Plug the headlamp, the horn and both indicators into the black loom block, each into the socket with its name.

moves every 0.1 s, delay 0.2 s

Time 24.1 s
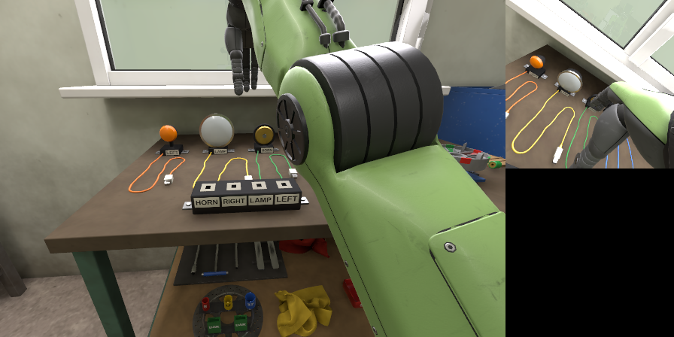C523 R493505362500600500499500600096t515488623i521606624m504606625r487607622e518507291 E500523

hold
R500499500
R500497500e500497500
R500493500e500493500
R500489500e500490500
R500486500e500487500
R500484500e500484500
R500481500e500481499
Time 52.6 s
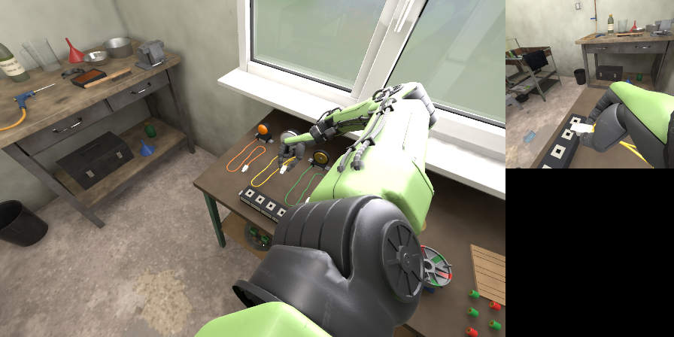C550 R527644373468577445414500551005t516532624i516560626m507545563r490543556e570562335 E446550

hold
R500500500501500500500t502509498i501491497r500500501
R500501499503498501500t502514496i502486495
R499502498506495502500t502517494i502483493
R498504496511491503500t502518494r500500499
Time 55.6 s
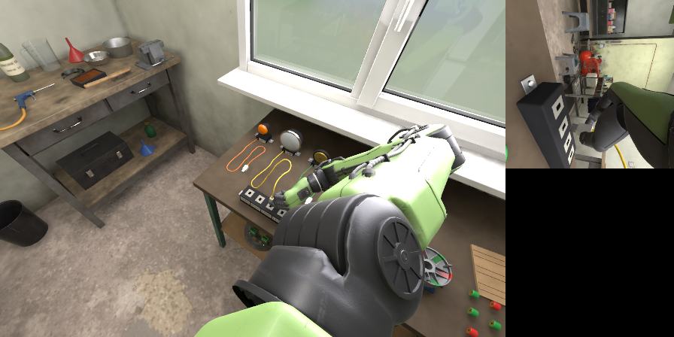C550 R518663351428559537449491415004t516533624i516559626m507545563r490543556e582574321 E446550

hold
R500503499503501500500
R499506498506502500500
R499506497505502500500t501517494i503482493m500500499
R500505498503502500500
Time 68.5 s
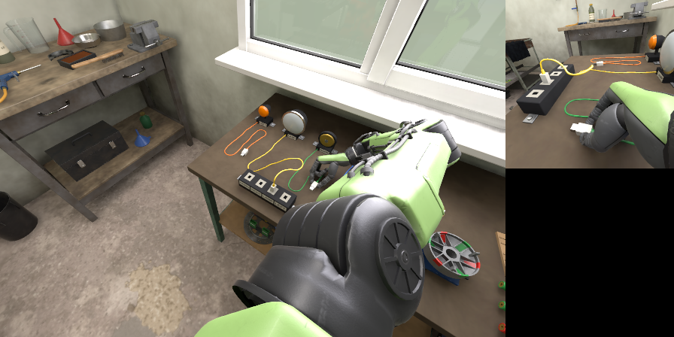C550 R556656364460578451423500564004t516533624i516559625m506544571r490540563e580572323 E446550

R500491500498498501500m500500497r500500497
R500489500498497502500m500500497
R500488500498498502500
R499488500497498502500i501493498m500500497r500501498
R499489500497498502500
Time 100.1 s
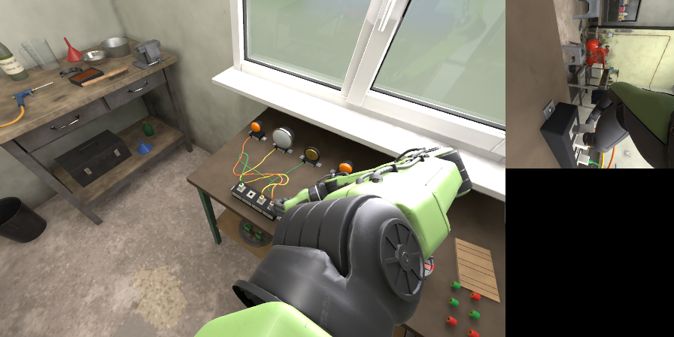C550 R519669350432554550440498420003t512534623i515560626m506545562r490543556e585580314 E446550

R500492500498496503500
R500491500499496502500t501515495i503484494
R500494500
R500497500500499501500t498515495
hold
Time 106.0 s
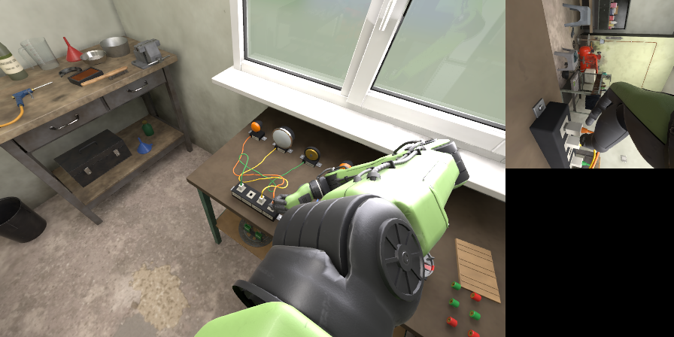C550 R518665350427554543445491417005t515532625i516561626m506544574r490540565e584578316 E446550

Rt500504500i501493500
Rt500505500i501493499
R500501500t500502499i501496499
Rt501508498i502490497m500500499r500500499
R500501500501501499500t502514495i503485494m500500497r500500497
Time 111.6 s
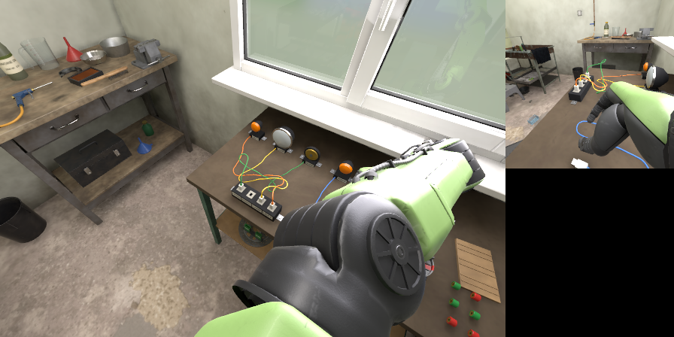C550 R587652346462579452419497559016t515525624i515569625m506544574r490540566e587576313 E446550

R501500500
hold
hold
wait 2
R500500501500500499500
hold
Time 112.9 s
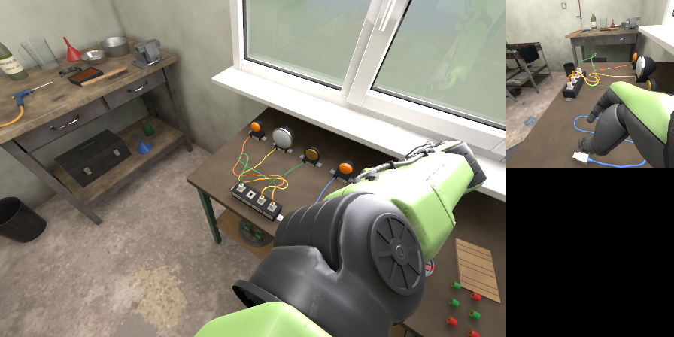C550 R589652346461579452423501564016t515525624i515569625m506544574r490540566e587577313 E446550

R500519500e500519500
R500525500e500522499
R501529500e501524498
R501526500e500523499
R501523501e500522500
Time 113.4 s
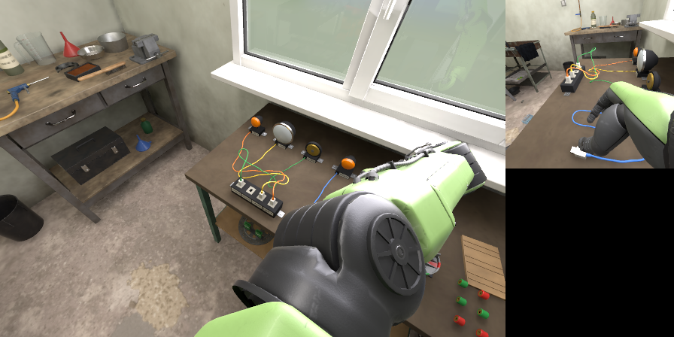C550 R588653346462579452423501564016t515525624i515569625m506544574r490540566e587577312 E446550

R501522501e500522500
R500523501e500522500
R500521501e500522500
R501516501e499521501
hold
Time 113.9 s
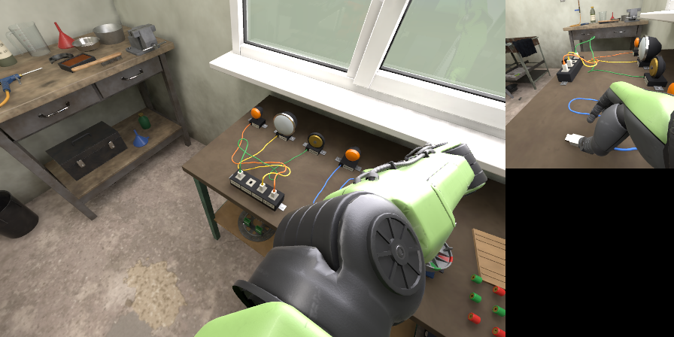C550 R588653346461579452423501564016t515525624i515569625m506544574r490540566e587577313 E446550

R500501500
hold
hold
hold
R498502497t500499500i500501500
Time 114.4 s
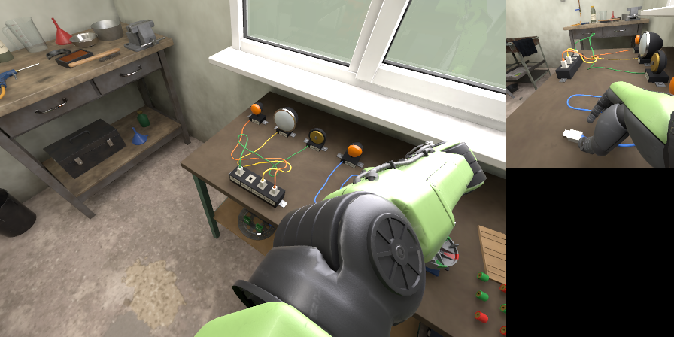C550 R589651346461579452423501564016t515525624i515569625m506544574r490540566e587577313 E446550

R496504495499500501500
R495506493499500502500
R495507493499499502500
R495508495
R497508496500501500500
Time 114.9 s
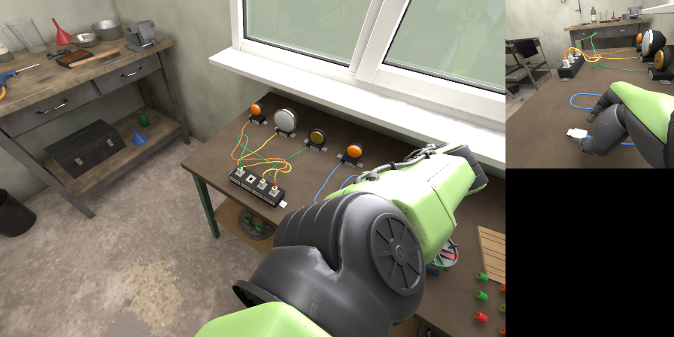C550 R587654344460577451423500563018t515524624i515570625m506544574r490540566e588577312 E446550

R498507497
R499505498
R499502500501500499500
Rt501504500i500496500
Rt501505500i500495500
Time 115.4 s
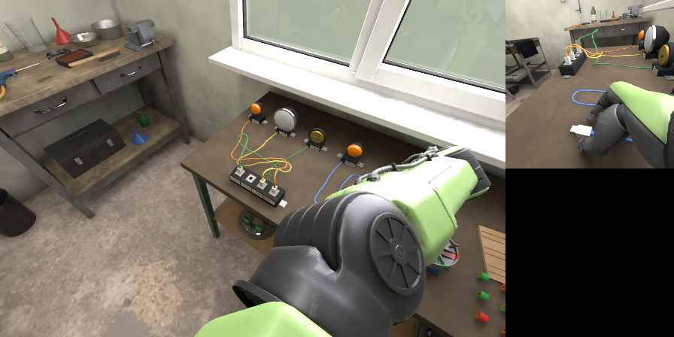C550 R586657342460578452423500564018t515524624i515570625m506544574r490540566e588578311 E446550

R500500499t500505500i500495500
Rt500504500i500495500
Rt500504500i500495500
R500500500t500504500i500494500
Rt500504500i501494500
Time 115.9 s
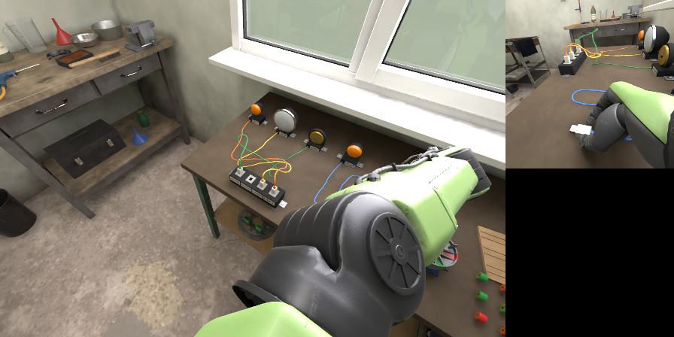C550 R586657342460578452423500564007t515531624i515562626m506544574r490540566e588578311 E446550

Rt500503499i501496499
Rt501509497i502491496m500500498r500500498
Rt501516495i502485494m500500497r500500497
Rt501517494i502484494m500500497r500500497
R500498500499499501500t501517494m500500497r500500497
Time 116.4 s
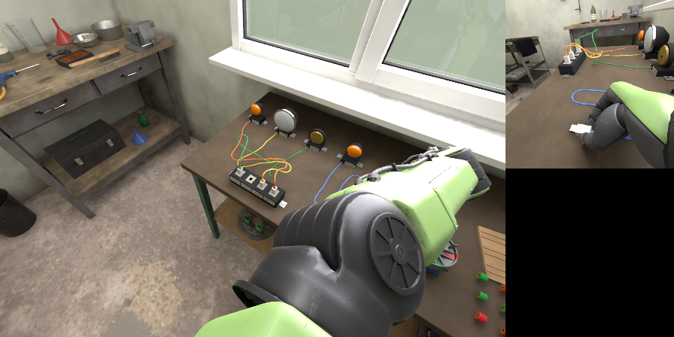C550 R586657342460578452423500564004t515532624i516559625m506544572r490540564e588578311 E446550

R500495500i503484494m500500497r500500497
R500492501498499502500t502516495m500500497r500500497
R499489500498499502500m500500497r500500497
R500488500498498503500
R500487500498498503500m500500497r500501497
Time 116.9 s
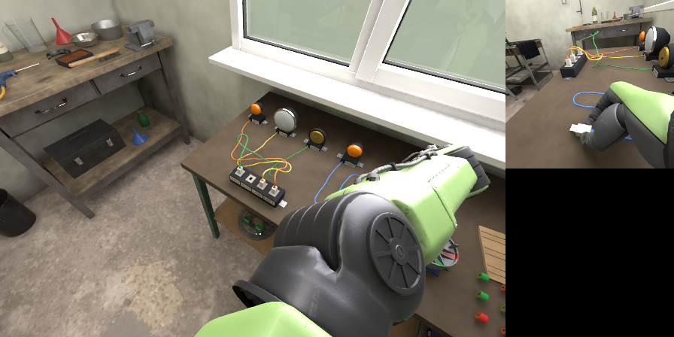C550 R586654343459576449422500563003t515533624i516560625m507544568r490540560e588577312 E446550

R500490500498499502500
R499491500498499501500m500500497
R499495499499499501500m500501498r500501499
hold
hold
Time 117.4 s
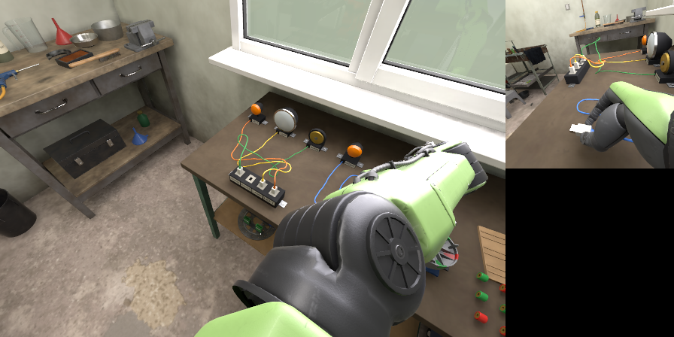C550 R586649343458573446421499561004t515533624i516560625m507545564r490541557e587576313 E446550

R500500500m500500499r500501499
R500499500
R500494500e500496500
R500486500e500487500
R499479500e500480500
R499476499e500477500
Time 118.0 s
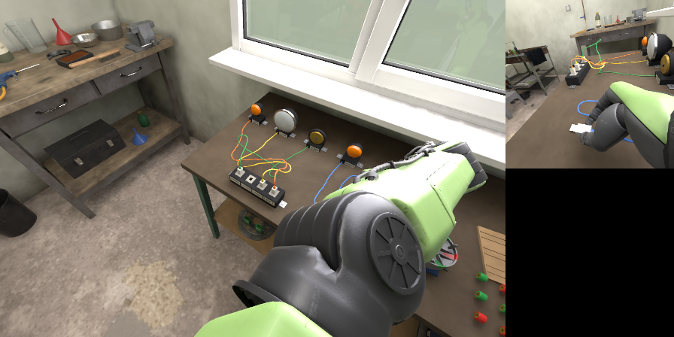C550 R586648343457573446421499561004t515533624i516560625m507545562r490543555e587576313 E446550

R499477499e500477500
R500483499e500482499
R500492499e500491499
hold
hold
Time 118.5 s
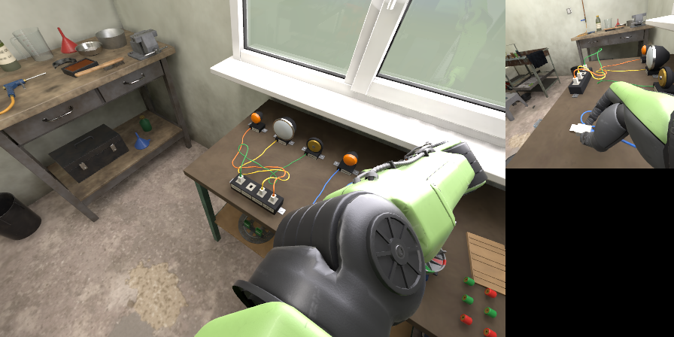C550 R586649342458573446421499561004t515533624i516560625m507545562r490543555e587576313 E446550

Rt503516495
hold
hold
hold
hold
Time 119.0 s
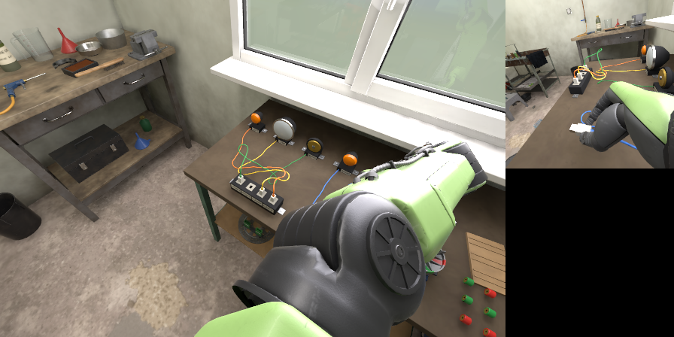C550 R586649342458573446421499561004t516533624i516560625m507545562r490543555e587576313 E446550

R493496504502496502500
R485492508504492505500
R476487512506488508500
R470483514508484510500
R464479516510481512500
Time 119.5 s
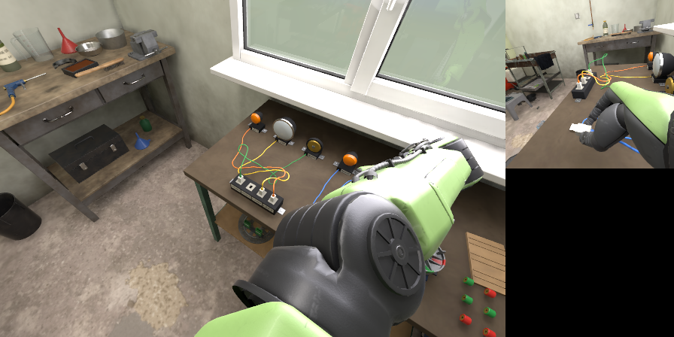C550 R580646345458573445415490552004t516533624i516560625m507545562r490543555e585575316 E446550

R461477516511479514500
R459477516512479514500
R459478515513480515500
R458480514514481515500
R457481514515482515500
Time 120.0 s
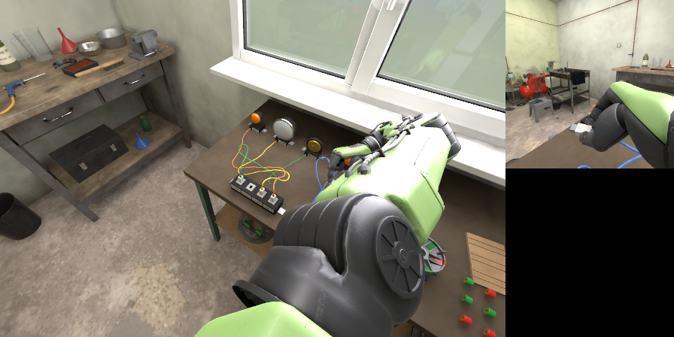C550 R559634354461575446409461512004t516533624i516560625m507545562r490543555e578569327 E446550

R455484514517484515500
R454487514519486515500
R453490513520488515500
R452493513521490514500
R453497512523492513500
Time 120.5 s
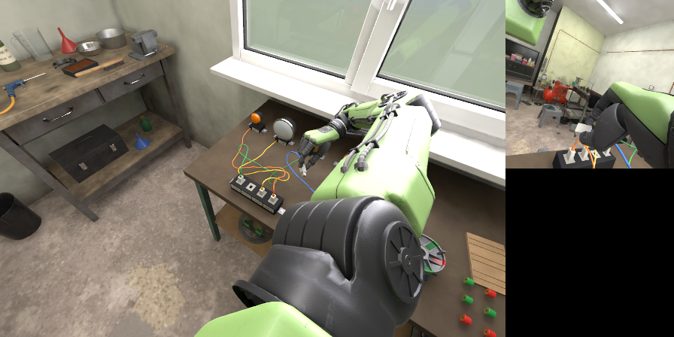C550 R534626362454579460425441470004t516533624i516560625m507545562r490543555e570563335 E446550

R455501510524494513500
R459505508525496513500
R463510505525497512500
R469518502526498511500
R475525499527499510500
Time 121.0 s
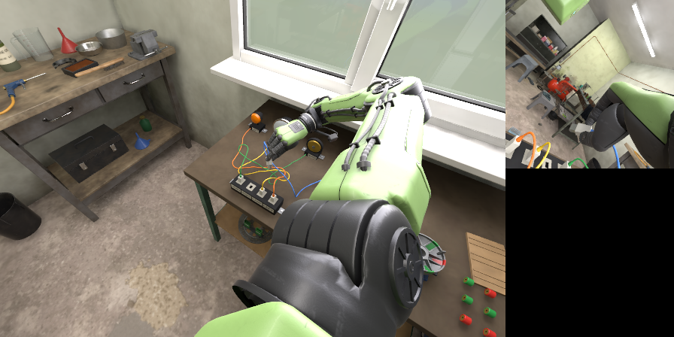C550 R510628368438578489444447436004t516533624i516560625m507545562r490543555e567560337 E446550

R482532495527500508500
R488536492526501506500
R493534490524502504500
R496530491520502502500
R498522492515501500500
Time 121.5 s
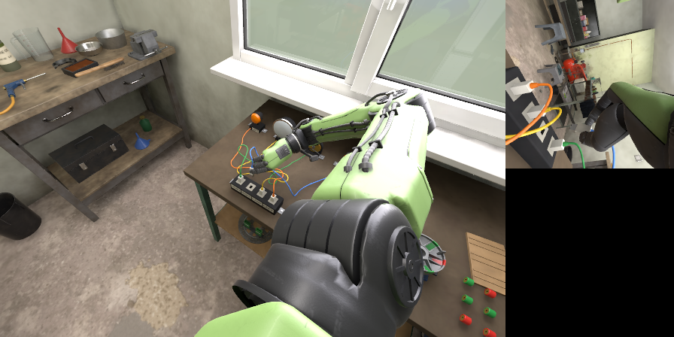C550 R500644366428565525450476417004t517533624i516560625m507545562r490543555e571565333 E446550

R499516494510501499500
R500508497505500499500
R500503499502500500500
hold
hold
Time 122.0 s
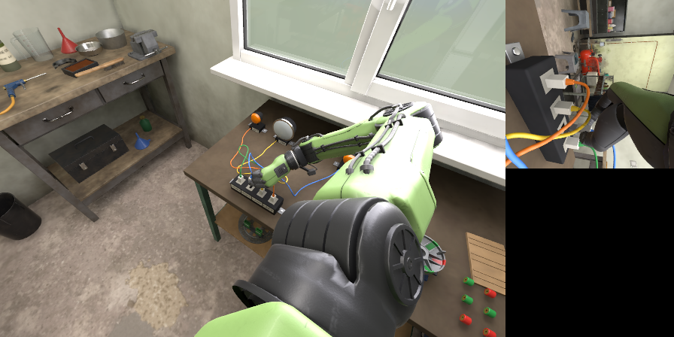C550 R500651364429560537448491415004t517533624i516560625m507545562r490543555e574568330 E446550

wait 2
R499501499499500498500
R499503498499501497500
R499504498500502497500
R499504499
R500504499501502499500
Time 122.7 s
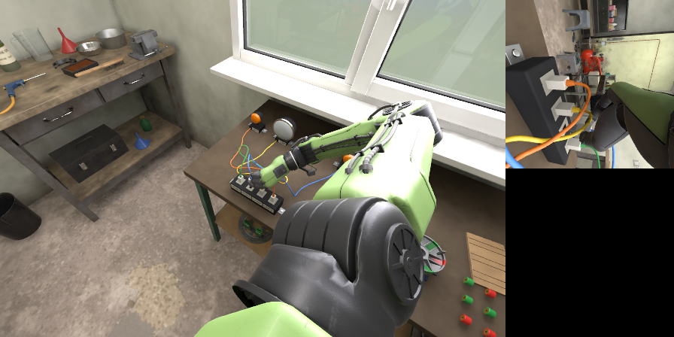C550 R500652363431562538447492416004t517533624i516560625m507545562r490543555e574568331 E446550

R500504499
R499504499502501499500
R499503499502501499500
R500503500501502499500
R501504501501502500500
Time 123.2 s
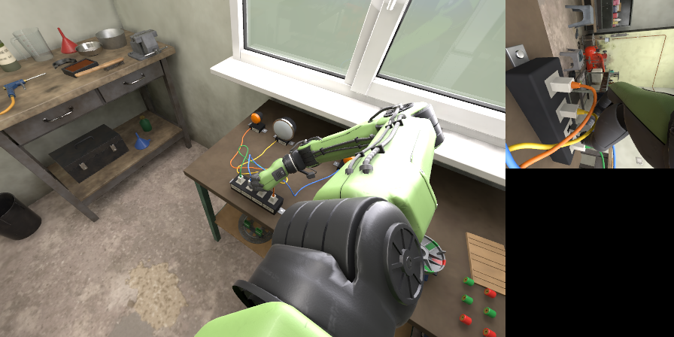C550 R499654363433562541444495417004t517533624i516560625m507545562r490543555e574568330 E446550

R501504502502502499500t500516495i502483494
R502505502502502499500
R501505501501502499500
R499504501500502499500
hold
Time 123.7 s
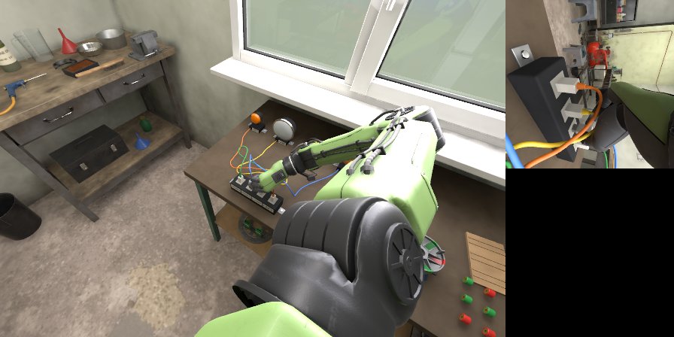C550 R500656364436562545441498419004t515533624i516560625m507545562r490543555e575570329 E446550

R500501500
hold
hold
hold
R499500500t501511497i502488496m500500502r500499503
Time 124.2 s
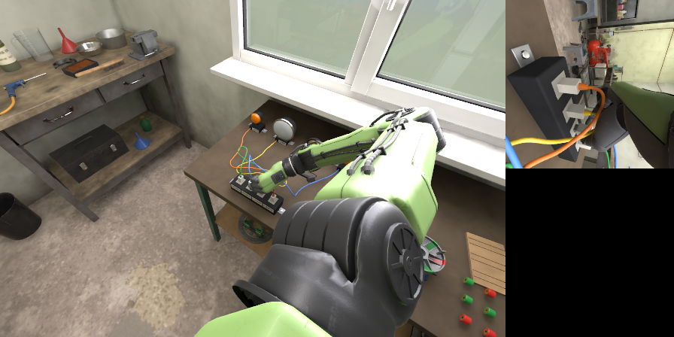C550 R500656364436562545441498420004t515534624i516560625m507545562r490543555e575570329 E446550

R499500499500499500500t501501499i501498499m500499507r500499505
R499499499t500494500i499506500m500500507r500496507
R499496501499498501500t500494500i499507500m499499508r500498507
R498492502498497502500t500494501i499506500r500500506
R498490502497496502500t500497500i500502500m500499504r500501503
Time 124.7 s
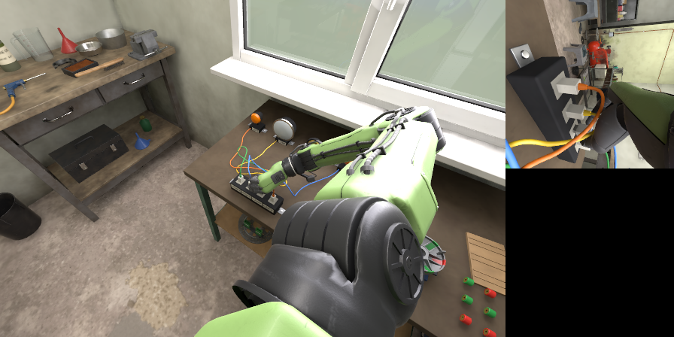C550 R500656363435562544442497419010t515529624i515565625m506544570r490539563e575569329 E446550

R498490502497496502500t500505500i500495500m500500502
R499493502t500507500i500495500
Ri500495500
R500500499t500505500i501495500
Rt500504500i501495500
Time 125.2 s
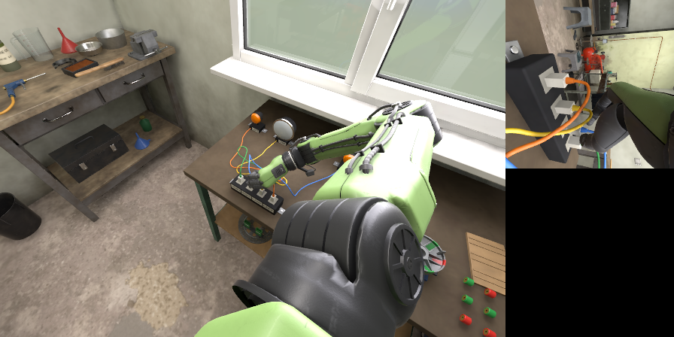C550 R499652364432562539446493416005t515532624i515562626m506543574r490540566e574568331 E446550

Rt500504500i501494500
Rt500505500i500495500
Rt500505500i500494500
R500501500t500502499i500497499
Rt501510497i502489496m500500498r500500499
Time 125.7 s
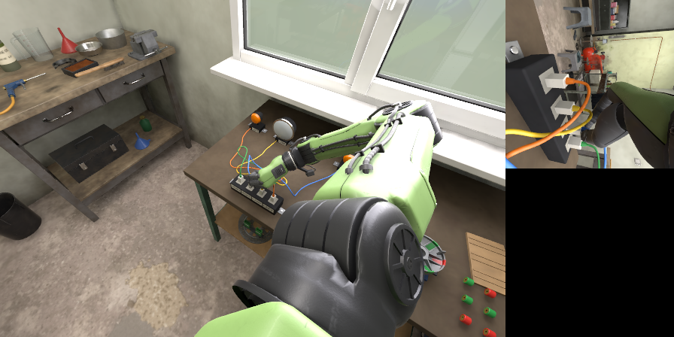C550 R499652364432562539446493416000t515537625i516556626m506543574r490540566e574568331 E446550

R500501500t502516495i503483494m500500497r500500497
R500502500501501499500t502519494i503484494m500500497
R500504501t502521494i503484494m500500497r500500497
R501505501501502499500i503484493m500500497r500500497
R502506502501503499500t503519494i501485494m500500497r500500497
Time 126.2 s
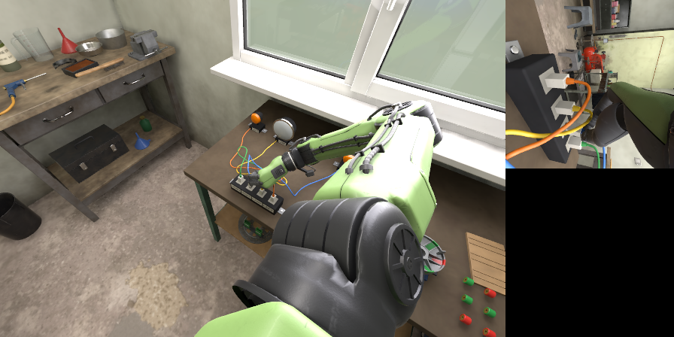C550 R499652364432562540445494416000t513537625i518551626m506544571r490540563e574568331 E446550

R502506503502503498500t505513497i502491497m500500497r500500497
R503507504502503498500
R503507504501503498500r500501499
R504508505501503498500
hold
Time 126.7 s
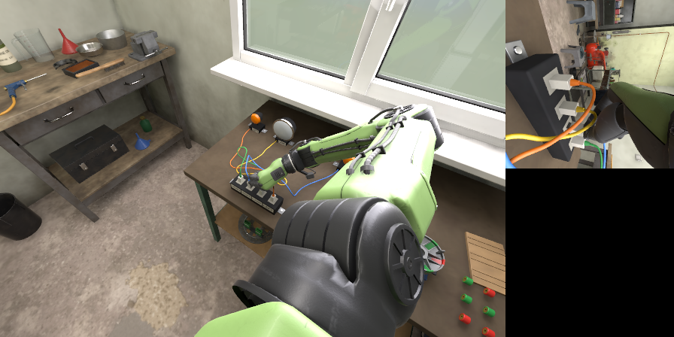C550 R499654365434562544442496418000t512541625i516553626m506544567r490541559e575569331 E446550

Rt504510497m500500501r500500501
Rt504511497i502487496
Rt504512496i502486495m500501500
Rt504513495i503485494m500501499r500501499
R501505506500501498500t504514495i503483494m500501498
R500502505499499499500t504515495i503482493m500500498r500501498
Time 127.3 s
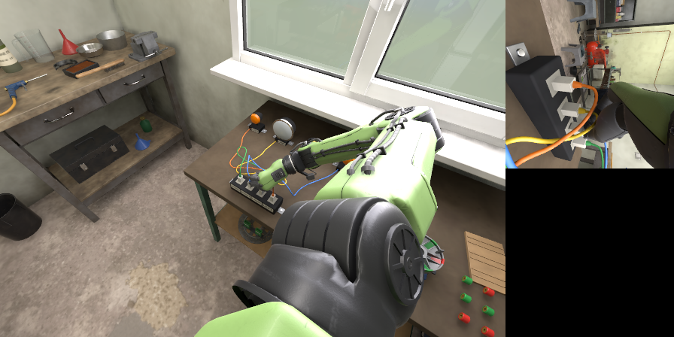C550 R499654366435561545442497419000t512542625i516554626m506544567r490541559e575570331 E446550

R498499503498498500500t503509497i502488496
R497497502498497500500t503510497i502487496m500499500r500500501
R497496501499497500500t503509497i502488496m500500501
R496497501500499500500
Rm500500502r500499501
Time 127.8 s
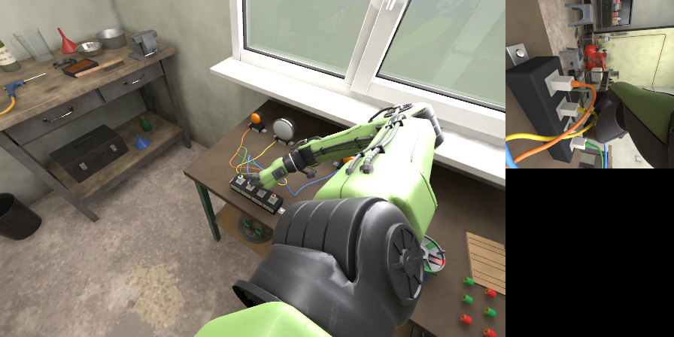C550 R499653364433562540445494417000t514541625i517551625m506544566r490542559e574568330 E446550

R497500501501501500500
R498503502501502499500
R499504503502502499500
R501506504502503498500
R502508506502503498500
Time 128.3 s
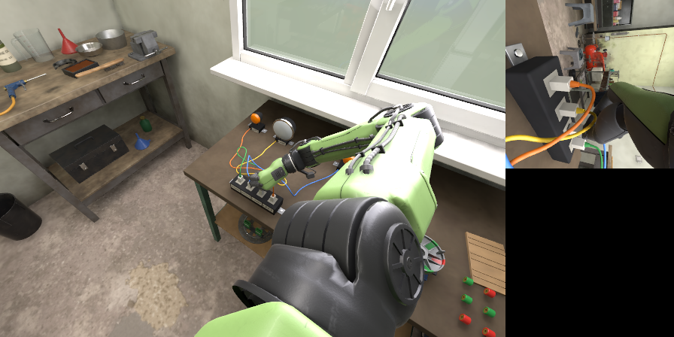C550 R499654365434562542443496418000t514540625i517549625m506544567r490541560e574569331 E446550

R503510507502504498500
hold
R503509508
Rt502510497r500500501
hold
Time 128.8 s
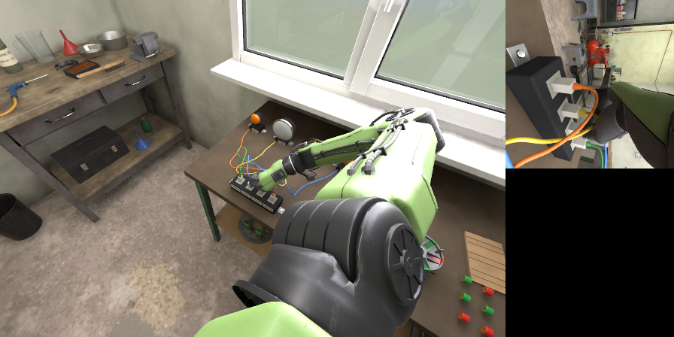C550 R499654366435561545441497419000t513541625i517550625m506544567r490541560e575570331 E446550

R501507507m500500501
R499504505499500498500t503504499i501497499m500500502r500500501
R497500503498498499500t502493500i499509501m500500505r500499504
R497498502497497500500t502486499i498521501m500500505r500499505
R499495501498496501500t501485499i498521500m500500504
R501492499497495502500i498522498
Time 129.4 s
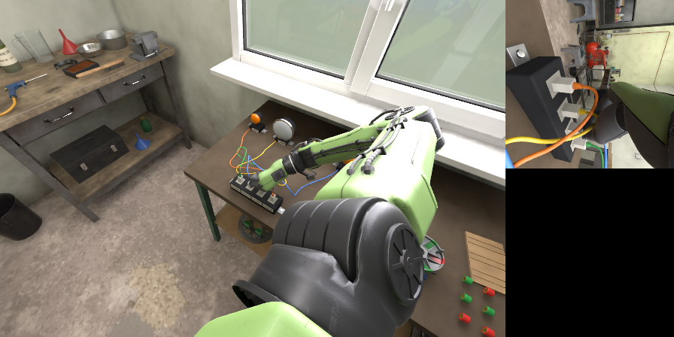C550 R499654364434562542443495418000t514537625i517550625m506544571r490540563e574569330 E446550

R504490496496494503500t500496500i499507499
R509486495495491504500i500500501
R514480495493489506500t500495500i500502501
R516476497492488507500t500489500i500509500
R517472499492488507500
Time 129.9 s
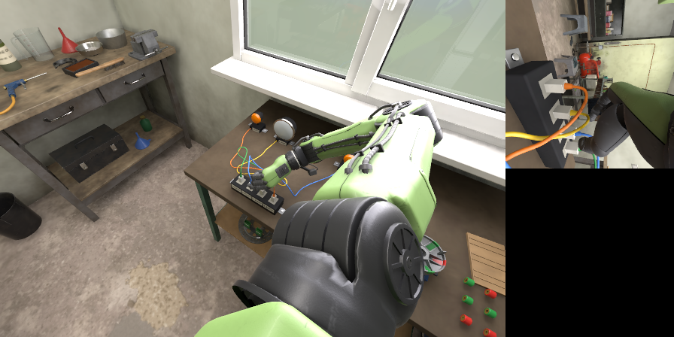C550 R502648362426560529454486412018t515524624i515571626m506544574r490540566e573566332 E446550

R519468501492488507500
R522466504492489507500
R525465507493490506500t500499500
R527466509494491505500
R524470508496493503500
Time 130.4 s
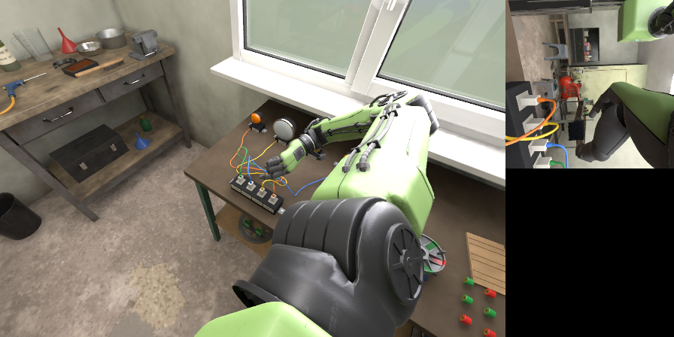C550 R513632362415553503477468408033t515514624i515581625m506544574r490540566e570563335 E446550

R519475506497495502500
R514481504497496502500
R510487503
R505493501
R501498500500499500500
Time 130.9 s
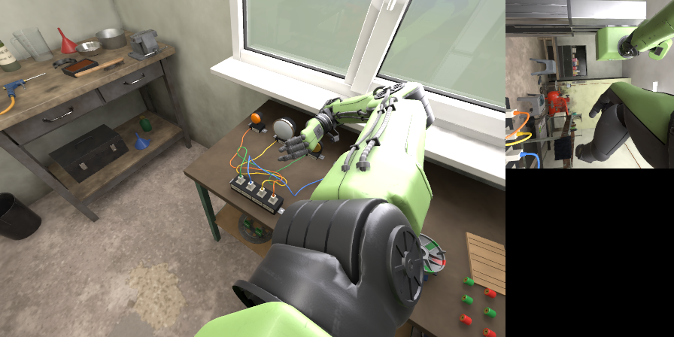C550 R523618365413548491488461409034t515513624i515581625m506544574r490540566e569561336 E446550

hold
hold
hold
hold
hold
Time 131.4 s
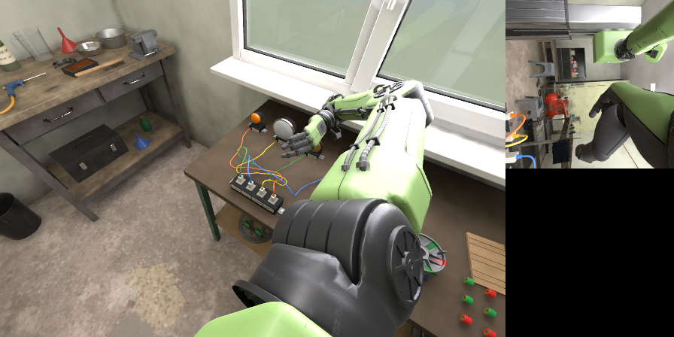C550 R524617365413548490489461409034t515513624i515581625m506544574r490540566e568561336 E446550

hold
hold
hold
hold
hold
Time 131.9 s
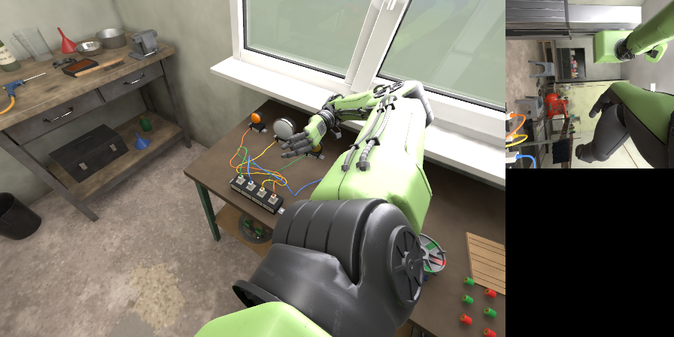C550 R524617365413548490489461409034t515513624i515581625m506544574r490540566e568561336 E446550

hold
